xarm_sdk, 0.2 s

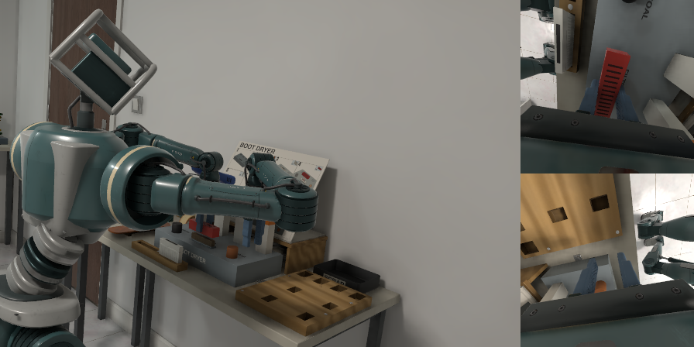R 386 -254 156, -1 0 -100, -100 7 1, 34. L 452 -5 119, -1 0 -100, 100 -7 -1, 27. Base. Camera -580 -1017 538, 77 61 -16, 63 -77 11
right.set_servo_cartesian([385.6, -254.3, 155.9, 179.5, -0.2, -94.3])
right.set_gripper_position(264)
left.set_servo_cartesian([451.6, -4.9, 118.8, -179.7, -0.2, 86.0])
left.set_gripper_position(212)
base.move(0.0, 0.0, 0.0)

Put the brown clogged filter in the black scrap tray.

right.set_servo_cartesian([386.1, -253.4, 155.9, 179.5, -0.2, -94.3])
left.set_servo_cartesian([444.2, 6.9, 123.8, -179.7, -0.2, 86.0])
left.set_gripper_position(0)
base.move(0.0, 0.2, 0.0)
